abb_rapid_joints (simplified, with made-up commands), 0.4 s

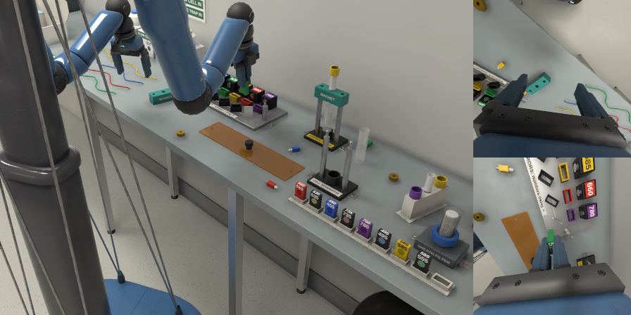R joints 6 15 104 0 -111 116, 535 -262 162, 15 -2 -99, 84 -53 13, 11. L joints -13 11 108 0 -110 13, 504 118 152, 15 -4 -99, 0 100 -4, 94. Torso joints 788. Base. Camera -802 -698 824, 78 27 -56, 33 -94 0
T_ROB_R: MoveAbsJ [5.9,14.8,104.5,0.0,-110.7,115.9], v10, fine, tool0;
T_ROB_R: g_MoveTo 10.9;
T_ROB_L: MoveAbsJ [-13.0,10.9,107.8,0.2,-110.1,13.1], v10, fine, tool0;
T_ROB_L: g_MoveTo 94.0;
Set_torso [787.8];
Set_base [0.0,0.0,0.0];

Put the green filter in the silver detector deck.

T_ROB_R: MoveAbsJ [6.0,14.6,104.8,0.1,-110.7,115.8], v300, fine, tool0;
T_ROB_R: g_MoveTo 0.0;
T_ROB_L: MoveAbsJ [-13.1,10.8,108.1,0.1,-110.2,13.2], v300, fine, tool0;
Set_base [45.4,49.5,3.1];
